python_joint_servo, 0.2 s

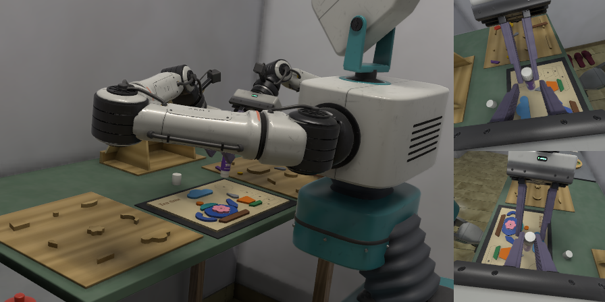R joints 80 51 -69 115 -69 63 -29, 410 -32 133, 0 73 -69, 100 0 0, 23. L joints 94 44 -87 112 -67 54 -30, 413 -7 118, 0 -69 -73, -100 5 -4, 49. Torso joints 220. Camera -374 1050 469, 57 -78 -25, -79 -60 9
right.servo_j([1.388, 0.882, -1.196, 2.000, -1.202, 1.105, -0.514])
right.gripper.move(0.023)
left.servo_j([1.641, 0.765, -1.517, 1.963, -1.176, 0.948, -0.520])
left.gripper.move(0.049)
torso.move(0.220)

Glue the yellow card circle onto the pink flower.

right.servo_j([1.387, 0.882, -1.195, 2.000, -1.200, 1.105, -0.516])
right.gripper.move(0.000)
left.servo_j([1.599, 0.727, -1.545, 1.963, -1.224, 0.868, -0.445])
left.gripper.move(0.046)
